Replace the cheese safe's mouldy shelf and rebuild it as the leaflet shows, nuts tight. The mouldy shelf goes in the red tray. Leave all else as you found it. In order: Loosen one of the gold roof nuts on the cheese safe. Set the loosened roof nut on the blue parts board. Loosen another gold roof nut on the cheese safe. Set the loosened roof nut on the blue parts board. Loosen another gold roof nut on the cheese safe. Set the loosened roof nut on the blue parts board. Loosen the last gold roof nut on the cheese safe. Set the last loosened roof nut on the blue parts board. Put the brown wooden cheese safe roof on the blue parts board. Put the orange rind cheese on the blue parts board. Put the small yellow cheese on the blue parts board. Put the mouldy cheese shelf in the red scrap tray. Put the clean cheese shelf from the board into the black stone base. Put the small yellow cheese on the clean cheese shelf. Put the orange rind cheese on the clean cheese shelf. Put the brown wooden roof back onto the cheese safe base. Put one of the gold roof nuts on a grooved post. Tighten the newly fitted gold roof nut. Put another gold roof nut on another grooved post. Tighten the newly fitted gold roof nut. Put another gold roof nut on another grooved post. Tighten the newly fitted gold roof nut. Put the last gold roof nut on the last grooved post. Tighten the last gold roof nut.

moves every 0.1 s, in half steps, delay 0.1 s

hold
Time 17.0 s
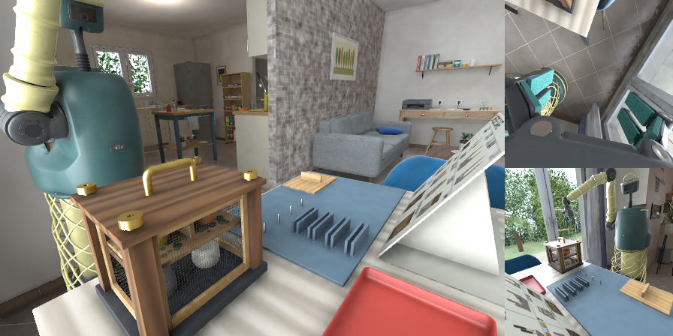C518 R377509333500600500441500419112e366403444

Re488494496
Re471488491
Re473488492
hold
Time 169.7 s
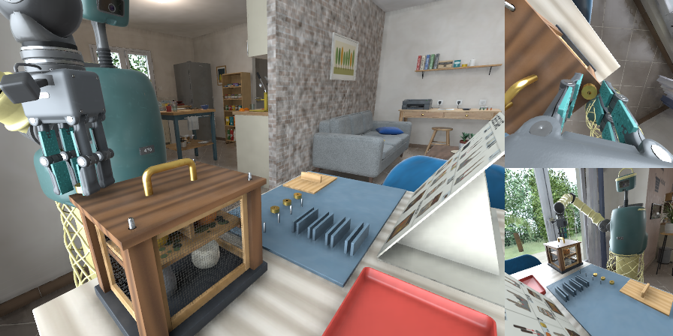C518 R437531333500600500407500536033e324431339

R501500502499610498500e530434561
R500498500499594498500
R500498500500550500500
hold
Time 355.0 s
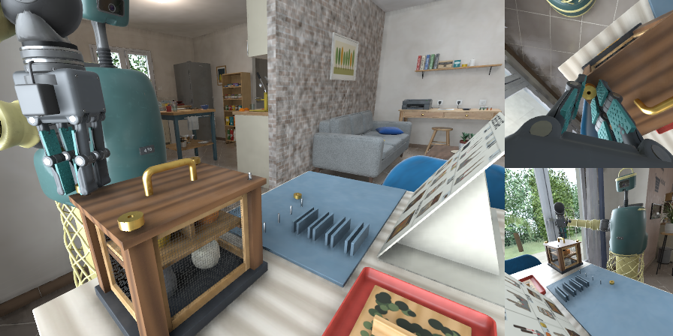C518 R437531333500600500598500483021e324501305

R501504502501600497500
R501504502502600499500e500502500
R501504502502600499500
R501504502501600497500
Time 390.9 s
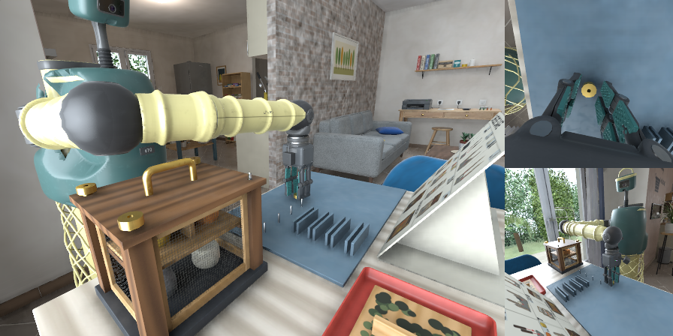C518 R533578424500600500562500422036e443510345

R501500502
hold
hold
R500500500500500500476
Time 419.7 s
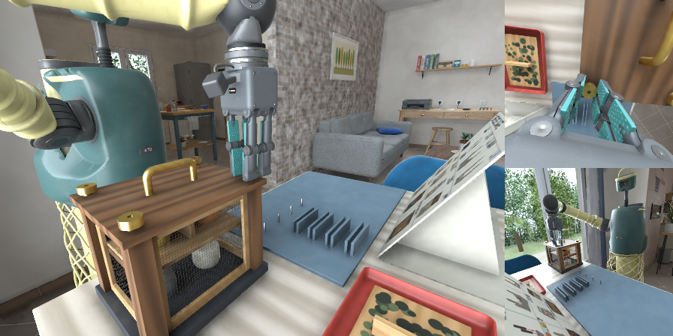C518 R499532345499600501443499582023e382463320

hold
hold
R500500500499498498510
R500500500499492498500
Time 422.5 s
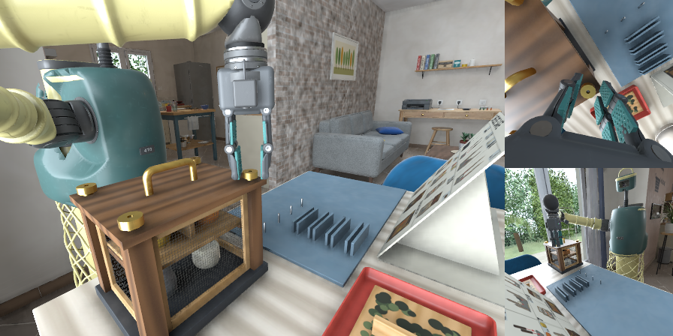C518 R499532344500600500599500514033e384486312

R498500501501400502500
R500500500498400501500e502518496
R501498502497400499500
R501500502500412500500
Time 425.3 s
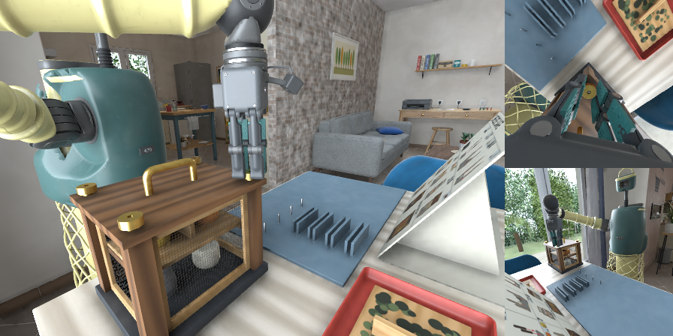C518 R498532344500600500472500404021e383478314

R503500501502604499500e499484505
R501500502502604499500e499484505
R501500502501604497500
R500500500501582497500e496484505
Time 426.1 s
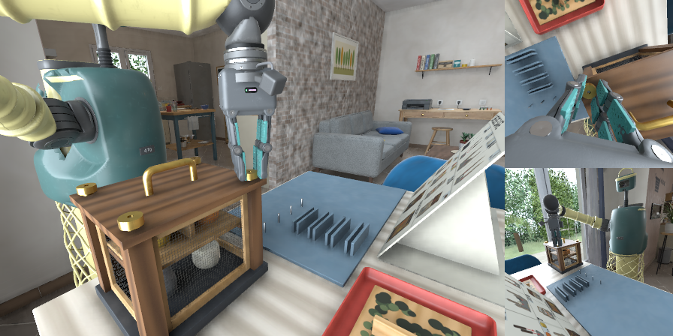C518 R498532344500600500402500478021e382472316

R501500502501588497500
R501500502502602499500e498480508
R501500502502606499500
R501500502500608500500e499476510
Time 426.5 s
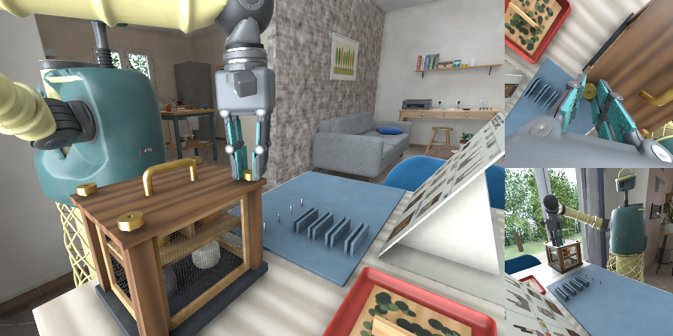C518 R498532344500600500412500547022e381467318

R500500500500606500500
R500500500500578500500e500484507
R501500502499536498500
hold
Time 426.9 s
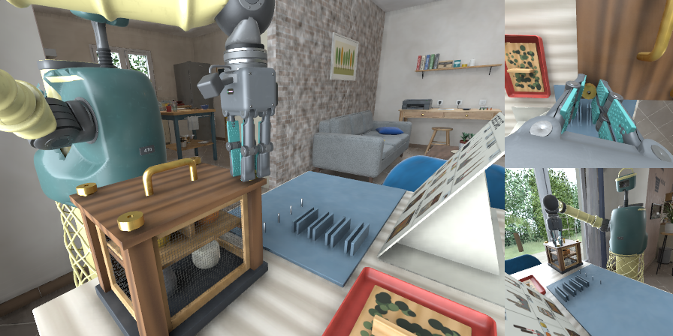C518 R498532344500600500449500586021e382464319

R501498502500500500500
hold
R500498500500500500540
R500498500500500500540
R501498502500498500540
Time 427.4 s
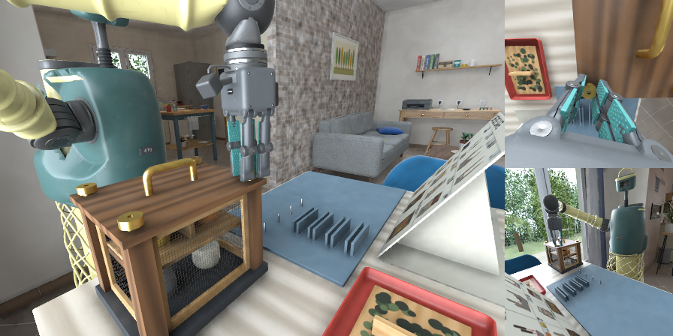C518 R498532344500600500449500586038e381464319

R501500502500498500540
R500500500500500500540
R500500500500500500535
hold
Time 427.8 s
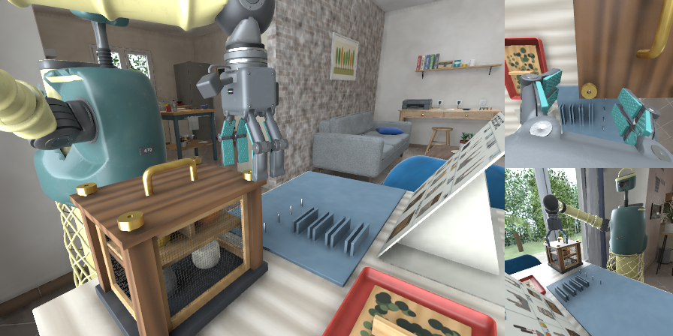C518 R498532344500600500448500586112e382464319

hold
hold
R499484503
R499462503
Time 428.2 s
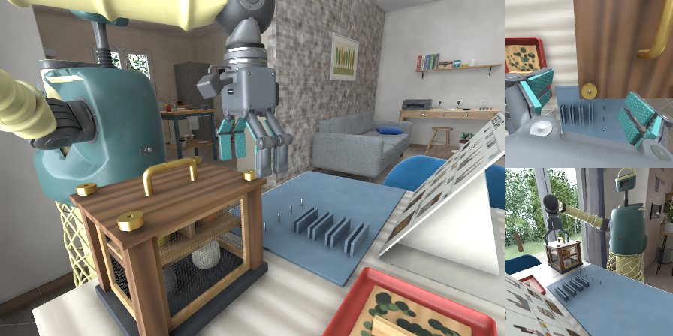C518 R498532344500600500448500586112e382464319

R499440503e495480507
R499426503e496478509
R500422500e496474514
R500422500e497472515
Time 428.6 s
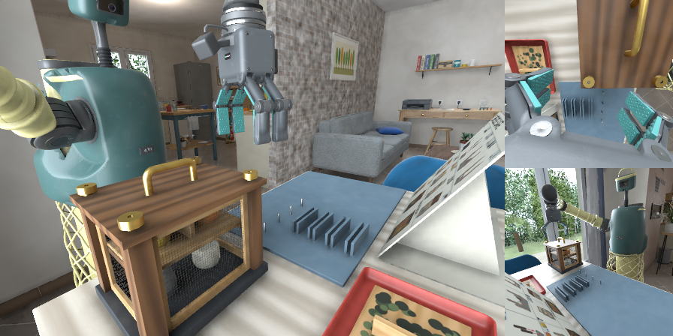C518 R498516344500600500448500586112e380458322

R499432503e499476514
R499450503e501482511
R500472500e501490506
hold
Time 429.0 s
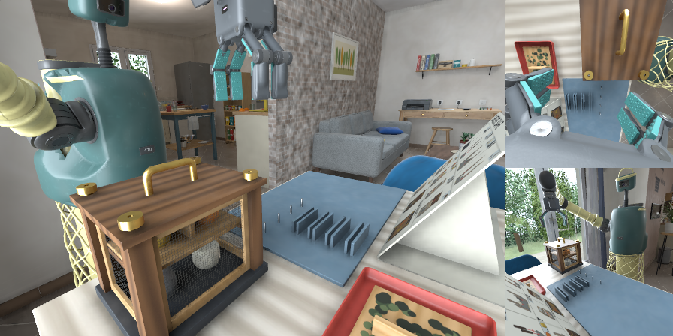C518 R498505344500600500448500586112e380454324

hold
R501500502
hold
hold
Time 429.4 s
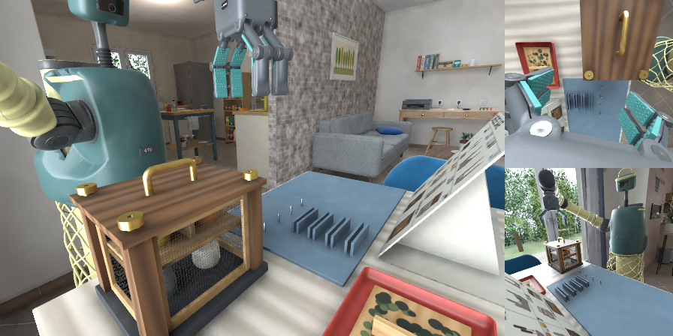C518 R498505344500600500448500586112e380454324

hold
hold
hold
hold
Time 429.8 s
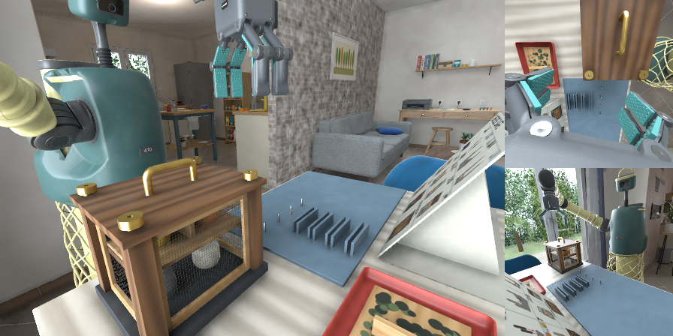C518 R498505344500600500448500586112e380454324

hold
hold
hold
hold
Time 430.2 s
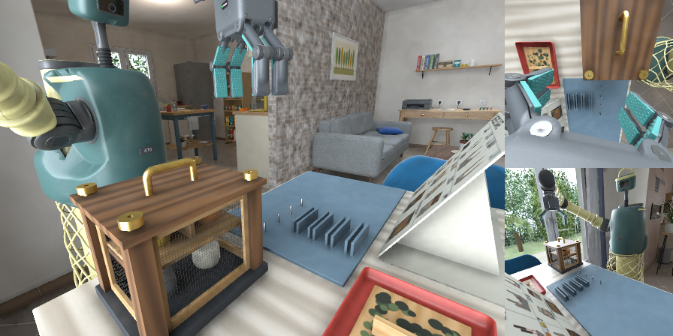C518 R498505344500600500448500586112e380454324

done
